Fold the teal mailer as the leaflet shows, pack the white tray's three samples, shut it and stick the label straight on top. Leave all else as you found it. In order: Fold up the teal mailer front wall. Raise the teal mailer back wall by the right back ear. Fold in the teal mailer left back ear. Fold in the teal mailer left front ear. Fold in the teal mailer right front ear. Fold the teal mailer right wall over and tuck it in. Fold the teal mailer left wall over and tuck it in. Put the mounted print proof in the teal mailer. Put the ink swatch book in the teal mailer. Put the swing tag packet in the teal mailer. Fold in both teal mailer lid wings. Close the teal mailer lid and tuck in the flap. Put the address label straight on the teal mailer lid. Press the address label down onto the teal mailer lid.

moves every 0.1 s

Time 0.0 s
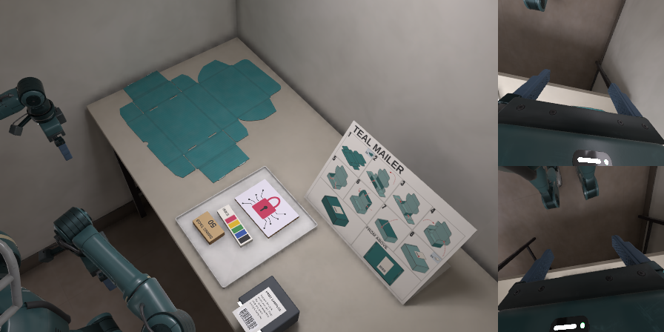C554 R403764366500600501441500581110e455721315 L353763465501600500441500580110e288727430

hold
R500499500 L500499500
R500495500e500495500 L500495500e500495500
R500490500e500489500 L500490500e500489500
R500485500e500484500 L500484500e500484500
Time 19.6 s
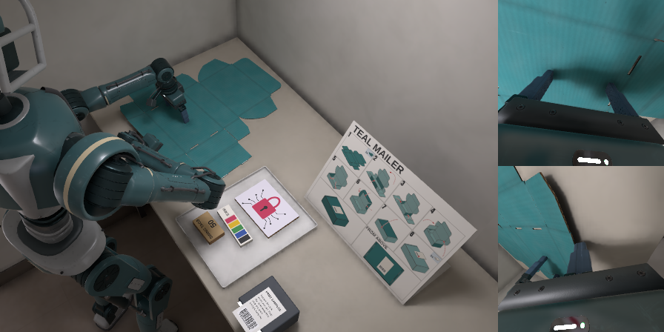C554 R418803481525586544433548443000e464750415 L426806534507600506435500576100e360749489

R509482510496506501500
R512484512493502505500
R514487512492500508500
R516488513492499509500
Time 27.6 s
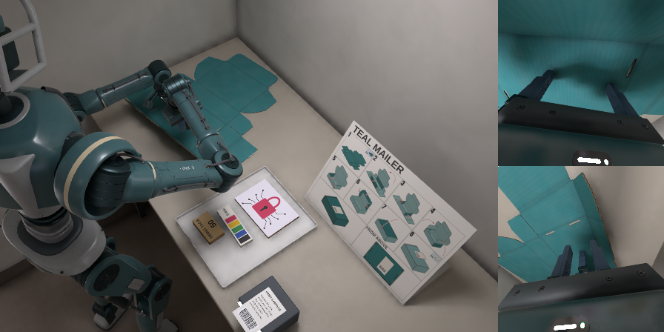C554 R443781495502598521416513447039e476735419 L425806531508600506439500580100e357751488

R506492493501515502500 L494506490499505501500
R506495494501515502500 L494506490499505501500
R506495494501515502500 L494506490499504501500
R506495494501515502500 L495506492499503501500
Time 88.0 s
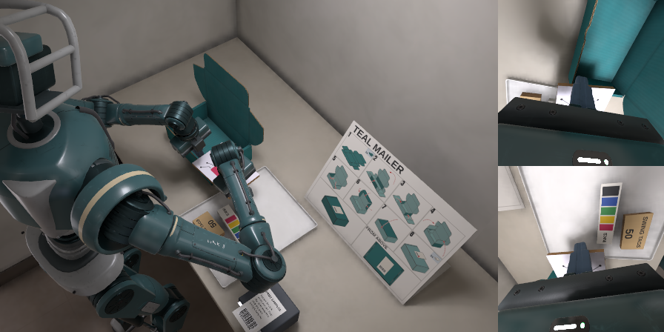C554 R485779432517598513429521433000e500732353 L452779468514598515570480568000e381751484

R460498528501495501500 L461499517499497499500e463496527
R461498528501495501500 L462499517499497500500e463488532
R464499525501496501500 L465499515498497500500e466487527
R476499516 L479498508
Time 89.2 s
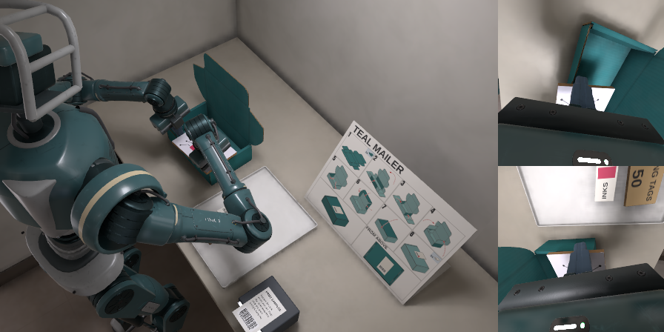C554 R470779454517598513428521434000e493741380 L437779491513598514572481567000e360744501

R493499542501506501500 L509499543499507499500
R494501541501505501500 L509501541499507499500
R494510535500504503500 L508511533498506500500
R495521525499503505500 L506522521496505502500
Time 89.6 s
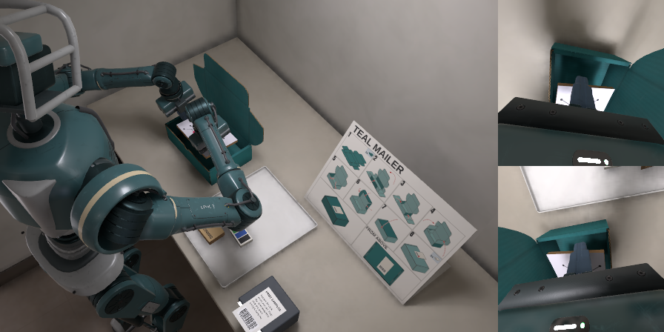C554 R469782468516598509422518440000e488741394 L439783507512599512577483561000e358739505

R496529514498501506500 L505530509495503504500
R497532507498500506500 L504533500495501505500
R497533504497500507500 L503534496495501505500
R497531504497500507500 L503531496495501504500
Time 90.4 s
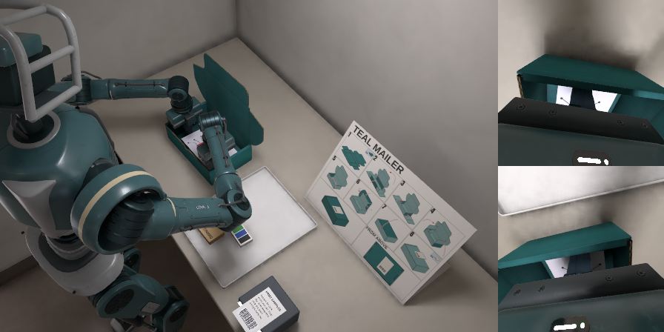C554 R469803470506600502420506440000e481745397 L440804509502600504579496561000e364743500

R497507503 L504507496
hold
hold
hold
R499490501501499501540e506495499 L501496499499500499540
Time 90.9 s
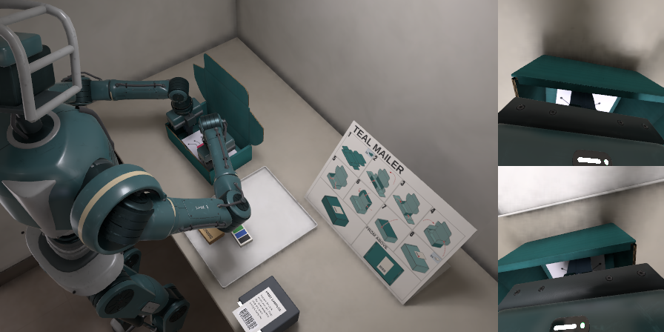C554 R469805470506600502420506440000e481746396 L440805510503600504579496561000e364744500

R501478498501499501540 L498490501499500499540
R501462498501500501540 L498476502499500499540
R501453497500500501540 L498466502500500500540
R501449493500500501540 L500460501500500500539
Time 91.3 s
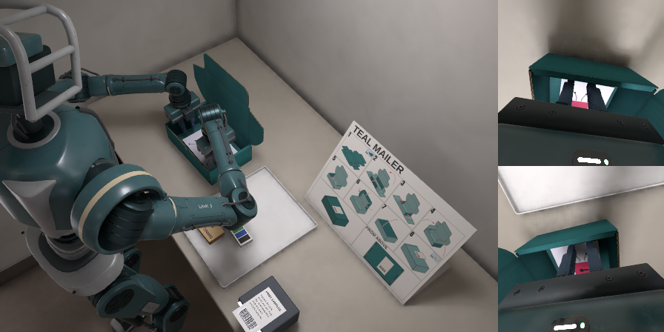C554 R469791469505600503421506439025e485742396 L439796510504600503579495561028e362741502

R503454485500501501532 L500461500
R506472477e519486485 L499467502499500500500
R507492472499501501500e519490478 L497475504498500500500
R507502470498501501500e515496473 L497479505498500499500
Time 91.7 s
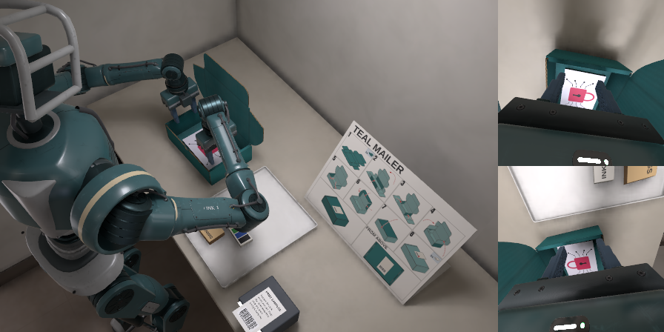C554 R471778460505600503420506440057e493737390 L439782511504600502579496561058e362737505

R506503469499502501500 L496480505498500499500
R507503469499502501500 L495482509496499498500
R507503469 L492484512495499497500
R507503470499501501500 L491486514494500497500
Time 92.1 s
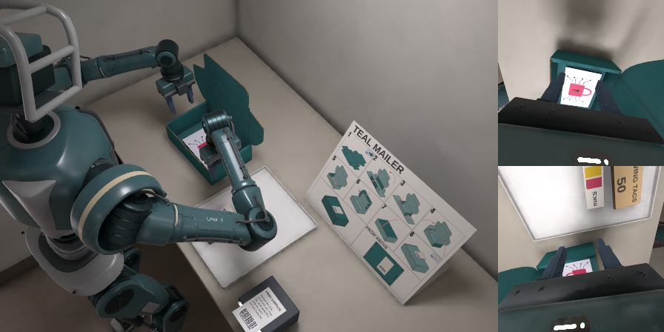C554 R474779447503600502419504442057e496737378 L437774514507600497578496562058e359734508

R506503469499501501500 L491486514494500497500
R507503469499502501500 L491486514494499497500
R507503469499502501500 L491486514494499497500
R507503470499502501500 L490486515494499496500
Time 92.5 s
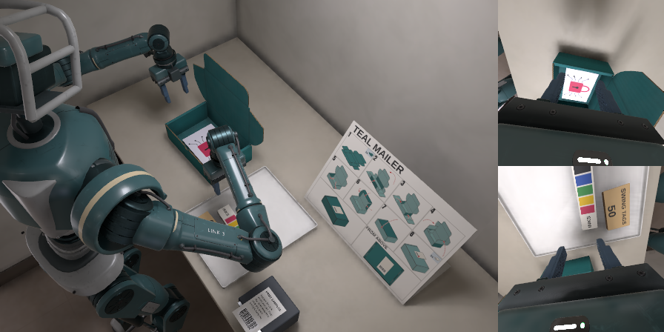C554 R477780434502600501417502444057e499736364 L433768520512599488578498563058e355732510

R507504468500501502500 L490486516494499496500
R508504462500502502500 L489484518492499496500
R509504459499502501500 L489482518492499496500
R506503473 L492488512495499497500
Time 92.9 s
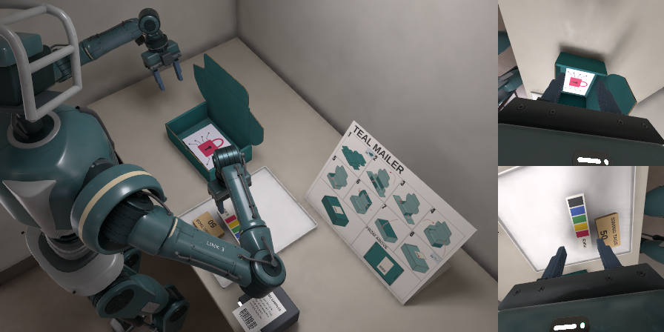C554 R480782419501600500416501446057e500731348 L428762527518596478577500564058e351729511

R502501490 L496496505498500499500
hold
hold
hold
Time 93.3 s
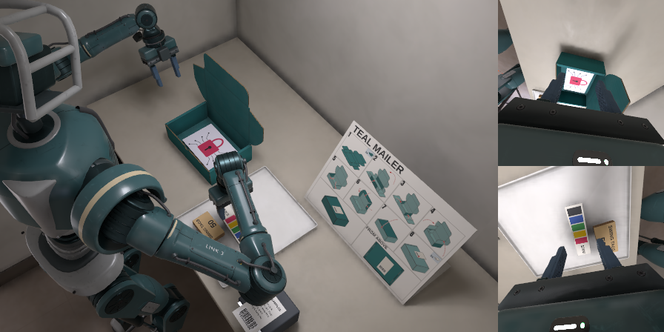C554 R481782417501600500416500446057e500730345 L427761528519595476577501564058e350728512

hold
R500499500
R499499500 L500500500
R499499500
hold
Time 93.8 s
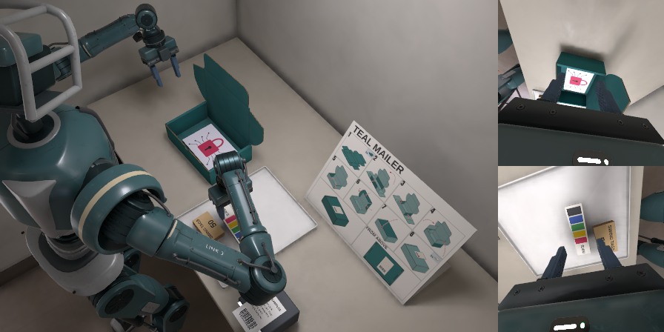C554 R480782416501600500416500446057e500730345 L427761528519595476577501564058e350728512

hold
R507514494501501500500
R513528489501502500500
R511535489
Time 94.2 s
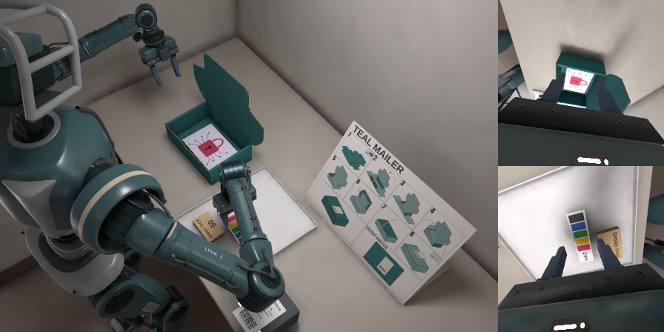C554 R484789414501600500415501447057e499730342 L427761528519595476577501564058e350728512

R505532495
R501521499
hold
hold
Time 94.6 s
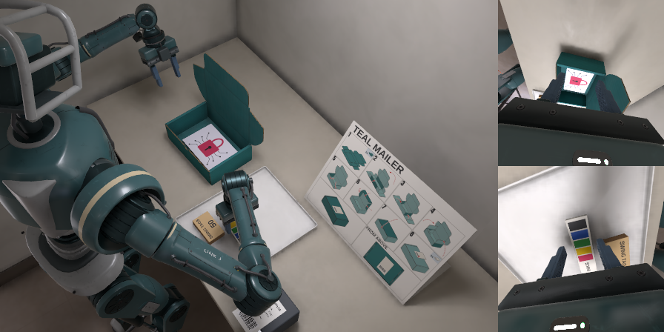C554 R484796413501600500415501447057e497732340 L427761528519595476577501564058e350728512

hold
hold
R501508497
R502516494
R502521495
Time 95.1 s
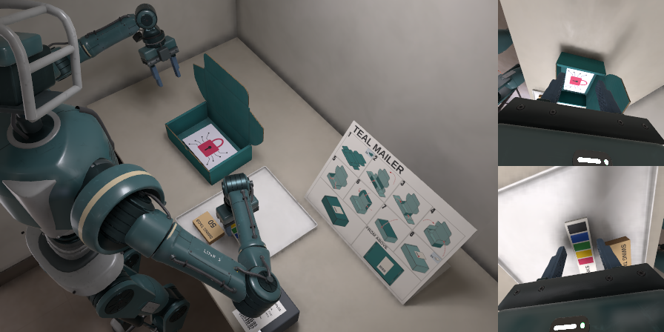C554 R485799412501600500415501447057e496732339 L427761528519595476577501564058e350728512

R501520498
R500513500
R500505500
hold
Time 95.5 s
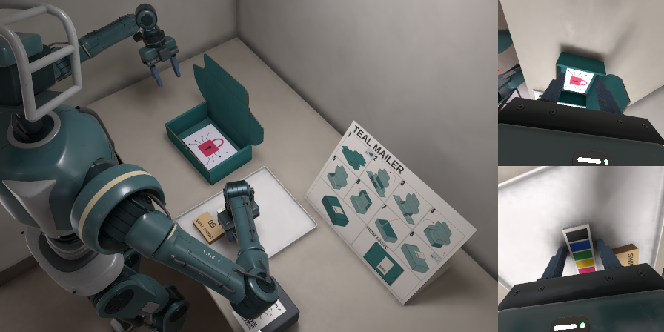C554 R485805411501600500415501447057e495734340 L427761528519595476577501564058e350728512

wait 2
R500500500500500500497
hold
R500500500500500500497
R500500500500500500497
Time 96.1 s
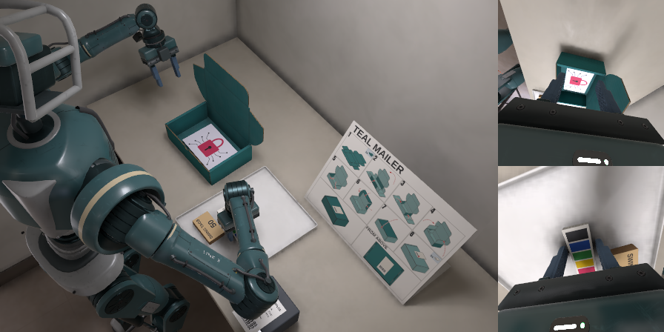C554 R485805411501600500415501447053e495734339 L427761528519595476577501564058e350728512

R500500500500500500497
R500500500500500500497
R500500500500500500497
R500500500500500500497
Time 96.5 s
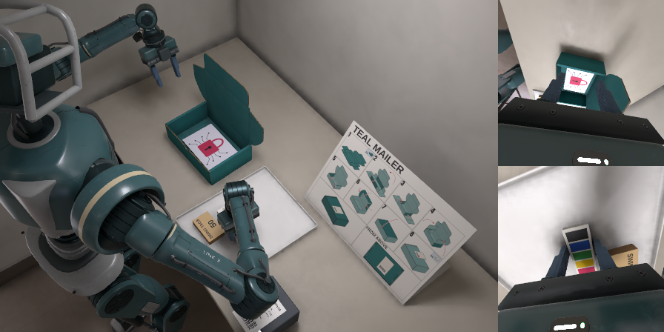C554 R485805411501600500415501447047e495734339 L427761528519595476577501564058e350728512

R500500500500500500497
R500500500500500500497
R500500500500500500497
R500500500500500500497
hold
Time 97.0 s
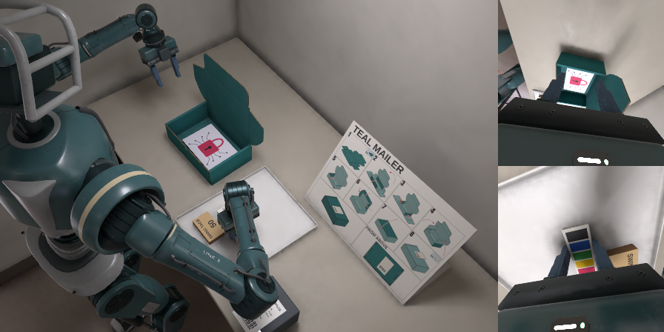C554 R485805411501600500415501447042e495734339 L427761528519595476577501564058e350728512

R500500500500500500497
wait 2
R500497500
R500485500
R500471501500501500500
R500462505501504500500
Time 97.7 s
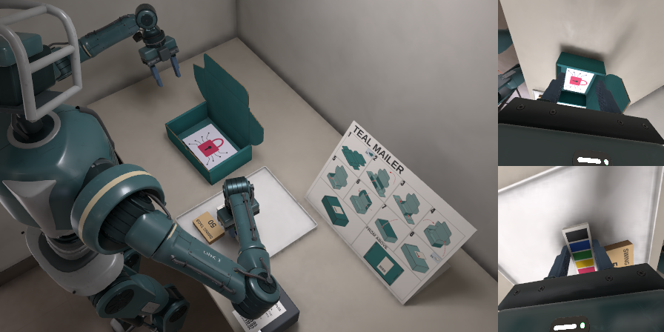C554 R485799411501600500415501447042e496732339 L427761528519595476577501564058e350728512

R501461512501508499500
R501467523502517499500
R501475533503525499500
R502482538503529498500
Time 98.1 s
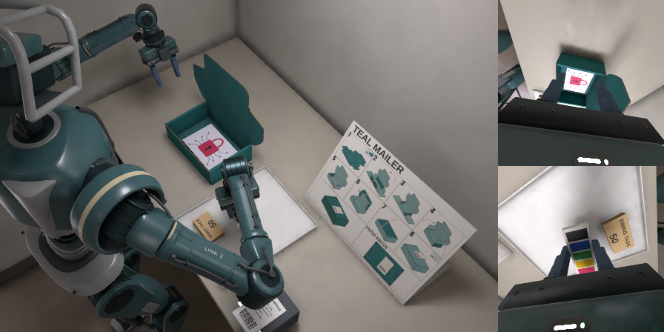C554 R485785420502600503405503468042e498732345 L427761528519595476577501564058e350728512

R501486539503530498500
R497488541503530498500
R493489542502530499500
R487491545501530500500e491512551
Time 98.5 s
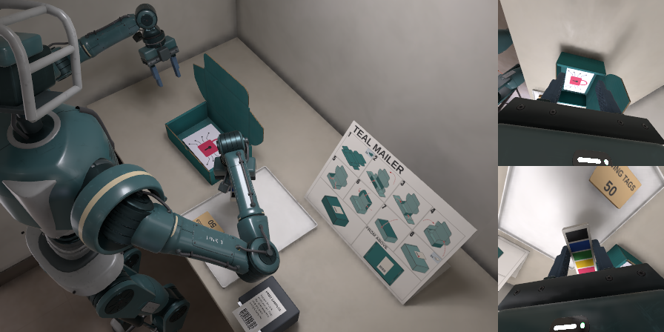C554 R484780437506600505401505512042e496739363 L427761528519595476577501564058e350728512

R482494547501529501500e492504554
R476498548500527501500e492497555
R472500547499526502500e488495554
R470501547499525503500e480499551
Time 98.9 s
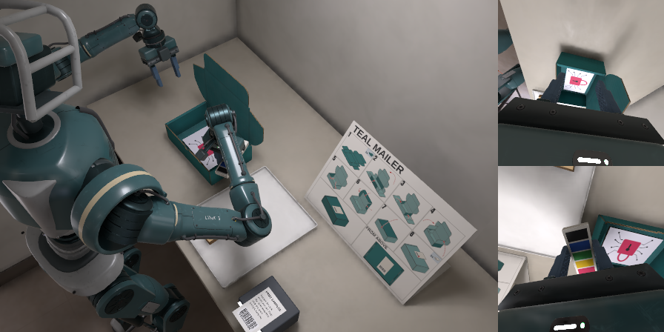C554 R475779457505600502414503550042e492739386 L427761528519595476577501564058e350728512

R470501546500525503500e474502549
R472501543500523503500
R476501537500520503500
R486501522500512501500
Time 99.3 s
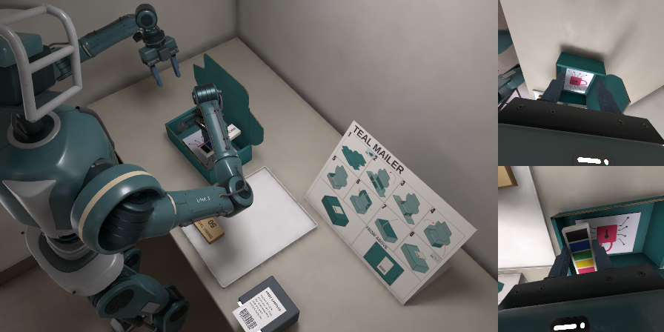C554 R464780475500600500435500576042e481740405 L427761528519595476577501564058e350728512

R495500508
hold
hold
R500515499
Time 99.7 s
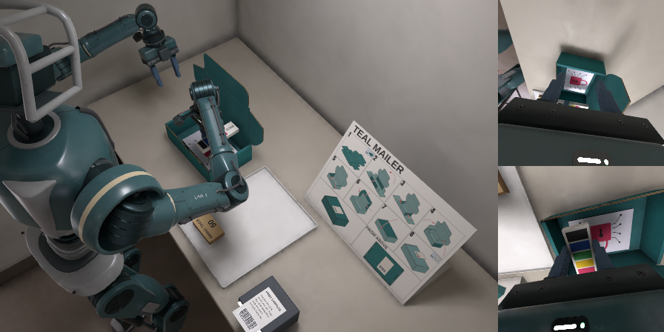C554 R462780477500600500438500578042e479740407 L427760528519595476577501564058e350728512

R499531498
R499539497
R499537497
R499531498
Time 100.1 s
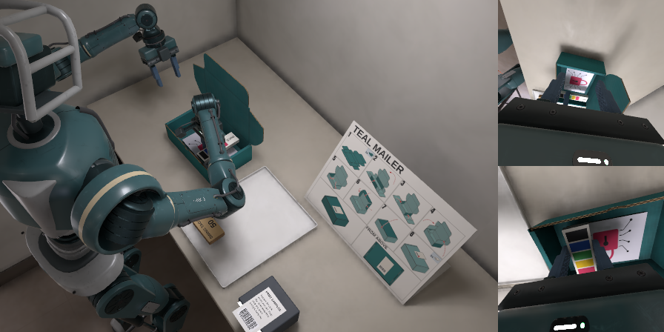C554 R462794476500600500437500578042e477744404 L427761528519595476577501564058e350728512

R500525499
R500519500
R500514500
R500508500
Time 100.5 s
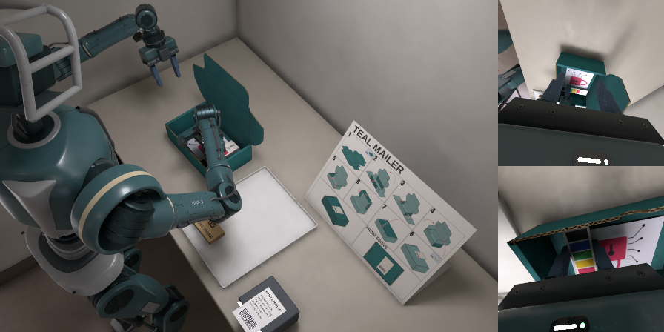C554 R462803476500600500437500578042e475747403 L427761528519595476577501564058e350728512

hold
hold
R500500500500500500530
hold
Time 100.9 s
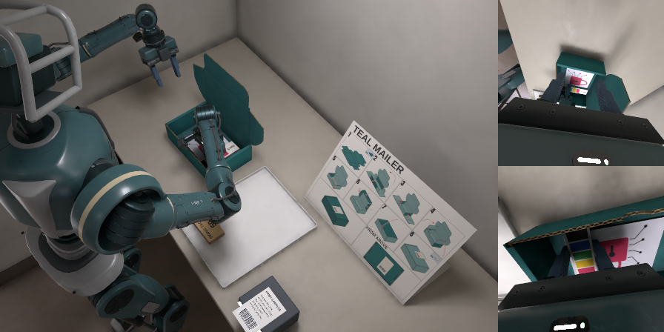C554 R462803476500600500437500578047e475747403 L427761528519595476577501564058e350728512

hold
hold
hold
hold
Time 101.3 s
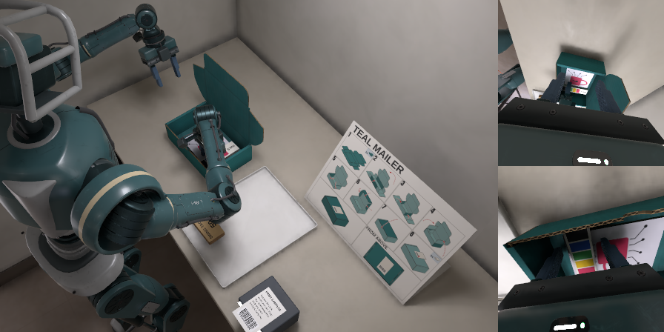C554 R462803476500600500437500578072e475747403 L427761528519595476577501564058e350728512

R500497500
R500482500
R500465500e510489502
R501453499
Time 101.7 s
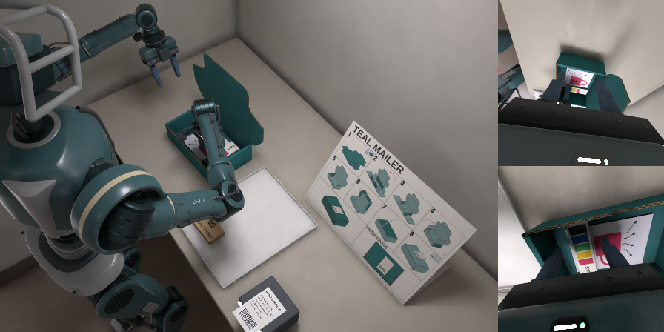C554 R462794476501600501437500578072e477745403 L427760528519595476577501564058e350728512

R503452494500497500500
R513461479500488499500
R526476463500479498500e535487468
R535488451501474497500e543483453
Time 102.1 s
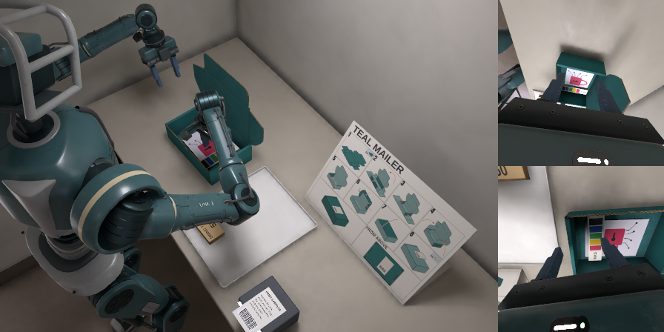C554 R469779465503600502423501563072e486740397 L427761528519595476577501564058e350728512

R536496447501471497500e538484444
R530500447500470497500e528487443
R523502449500470497500e521487444
R512505454500470499500
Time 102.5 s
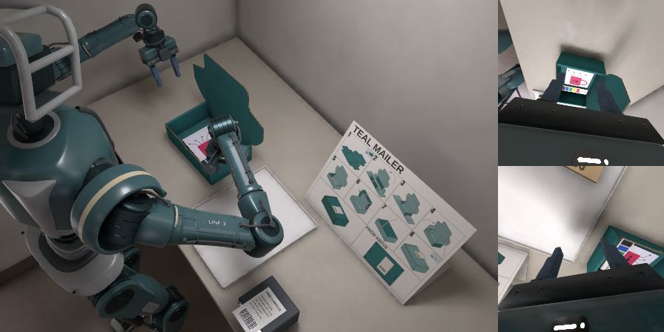C554 R480779444507600506403505525072e499734374 L427761528519595476577501564058e350728512

R501507458499470500500
R490509462498470500500
R482511465497469501500
R475513467496469502500
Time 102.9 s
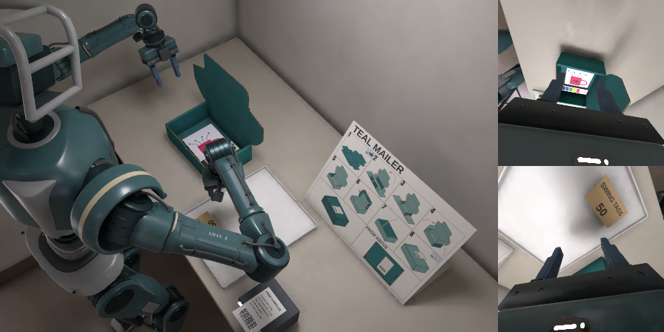C554 R475782428504600505402505480072e502730358 L427761528519595476577501564058e350728512

R472514468496470502500
R471516469497471502500
R473518472497473502500
R482524482498482501500
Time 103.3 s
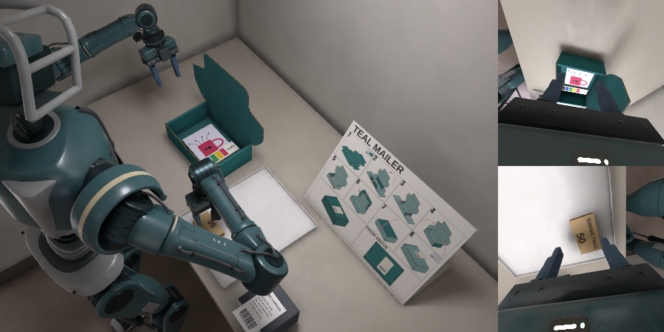C554 R463789416500600501418501443072e501731351 L427761528519595476577501564058e350728512

R492529492499491500500
R498520498
hold
R500500500
R500500500
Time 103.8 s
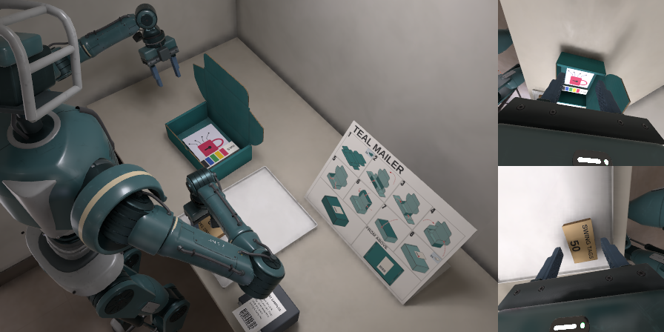C554 R462796415501600501420501439072e499733350 L427761528519595476577501564058e350728512

R500502501
R498508503
R496516505
R497521504
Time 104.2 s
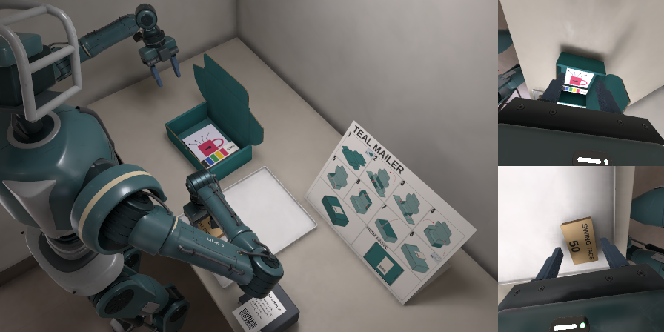C554 R461799416500600501420501440072e498735351 L427761528519595476577501564058e350728512

R499520502
R500512501
hold
hold
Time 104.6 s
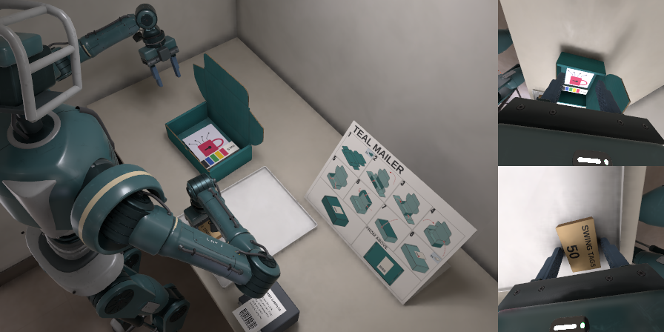C554 R461805416500600501420501440072e497737352 L427761528519595476577501564058e350728512

hold
R500500500500500500497
hold
R500500500500500500497
hold
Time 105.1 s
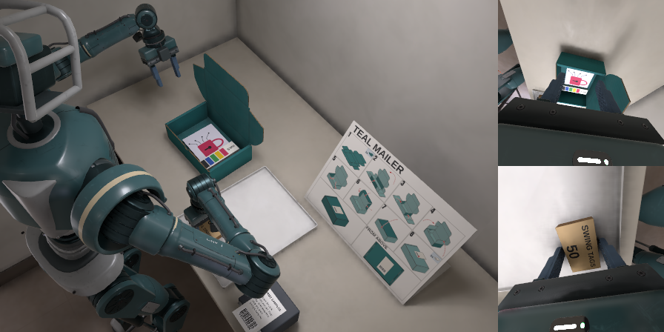C554 R461805416500600501420501440066e497737352 L427761528519595476577501564058e350728512

R500500500500500500497
hold
R500500500500500500497
hold
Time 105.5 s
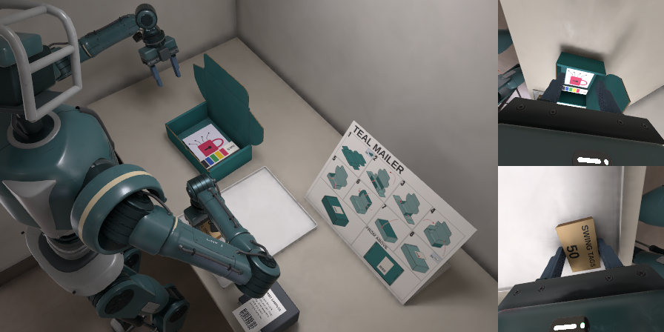C554 R461805416500600501420501440060e497737352 L427761528519595476577501564058e350728512

R500500500500500500497
hold
R500500500500500500497
hold
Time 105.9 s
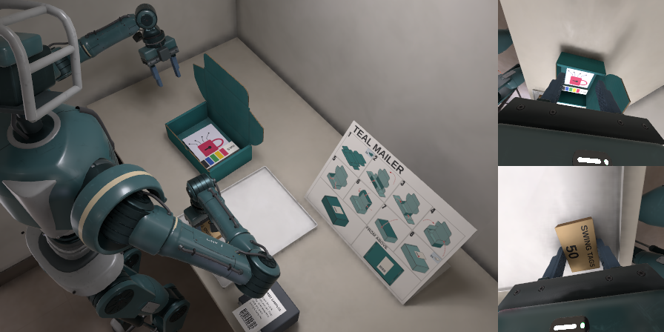C554 R461805416500600501420501440055e497737352 L427761528519595476577501564058e350728512

R500500500500500500497
hold
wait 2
R500491500500500500497
R500476500
